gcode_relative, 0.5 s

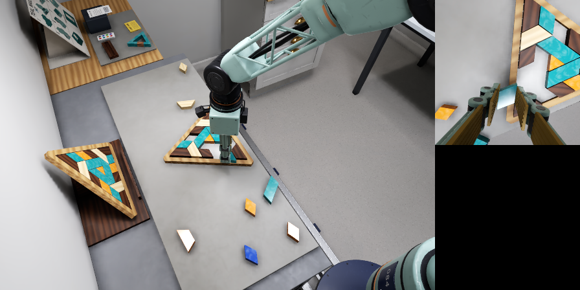R 739 -193 99, -2 2 -100, 20 -98 -2, 32. Base. Camera 582 345 926, 19 -55 -81, -95 -31 -1

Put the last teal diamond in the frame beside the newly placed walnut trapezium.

G91 G1 X11.6 Y-28.8 Z-18.2 A-0.2 B-0.2 C3.1 S22.4
